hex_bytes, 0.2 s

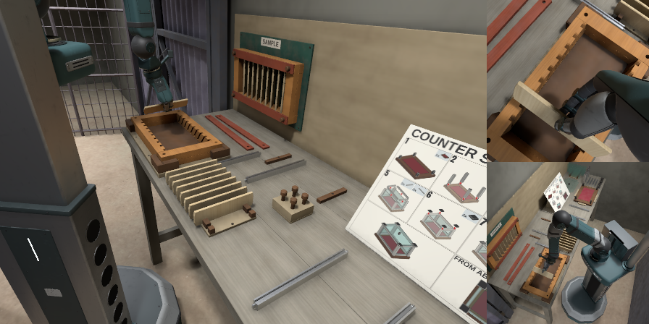R -288 349 1062, -16 71 69, 46 67 -58, 2, tips 15 38 125, 20 56 125, 4 55 126. Base. Camera 482, 2 49 87, 100 -3 0

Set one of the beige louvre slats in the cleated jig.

7947C29828307DF818FFF800800800800800800800800800800800800
